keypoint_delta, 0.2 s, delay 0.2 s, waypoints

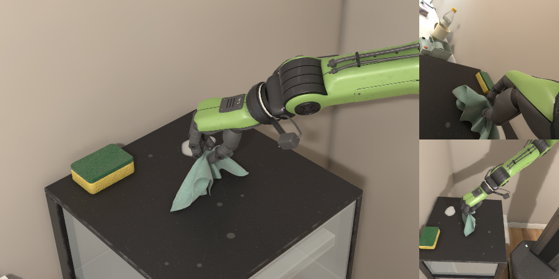R -19 694 921, -21 94 25, -96 -25 14, 0, tips 16 39 124, 21 56 125, 3 49 126, -12 47 122. Camera 768, -1 58 81, 100 2 0

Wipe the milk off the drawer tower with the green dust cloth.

R500500501499499500499499500t500508497i500497499m501495498r500501500
